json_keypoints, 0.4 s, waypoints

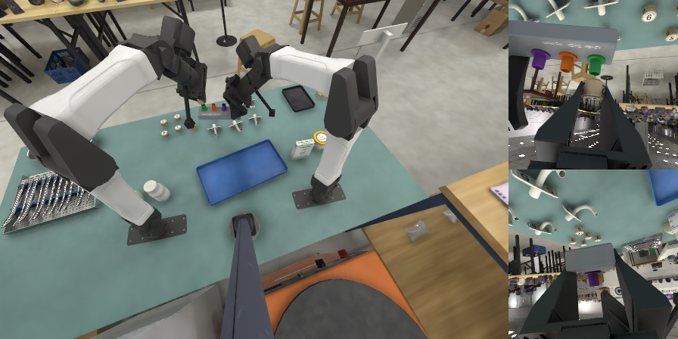R 401 -41 152, 14 71 -69, -97 23 3, 50. L 427 71 209, 61 -21 -76, 35 93 3, 27. Camera -97 -13 626, 45 -10 -89, -21 -98 0
{"right": {"points": [384.1, -126.2, 235.0, 435.2, -49.1, 151.0, 367.3, -33.4, 153.1]}, "left": {"points": [353.6, 95.9, 301.0, 435.1, 92.7, 209.9, 418.6, 49.0, 208.7]}}

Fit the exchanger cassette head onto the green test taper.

{"right": {"points": [384.1, -126.1, 235.1, 430.4, -48.1, 151.1, 372.3, -34.4, 153.0]}, "left": {"points": [358.4, 92.7, 290.8, 435.8, 86.4, 197.5, 422.7, 52.0, 196.2]}}
